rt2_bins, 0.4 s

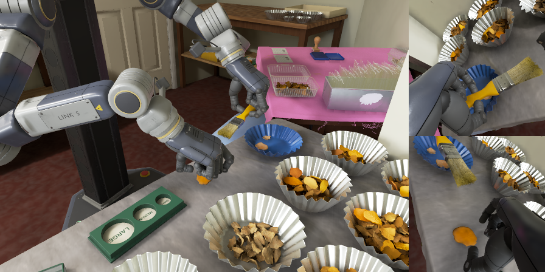R 505 -149 21, -6 12 -99, 87 50 1, 28, tips 16 17 106, 16 77 108, 7 43 74, -10 40 66, -22 39 59. L 514 30 84, 0 0 -100, -100 4 0, 4, tips 18 -33 106, 19 -59 108, 6 -45 62, -10 -43 56, -22 -42 51. Base. Camera 787 -550 405, -49 71 -51, 83 56 -2

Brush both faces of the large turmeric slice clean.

0 125 132 112 106 116 117 181 128 128 128 128 128 128 128 128 128 128 128 128 128 128 128 128 128 128 128 128 128 255 128 128 128 128 128 128 128 128 128 128 128 128 128 128 128 128 128 128
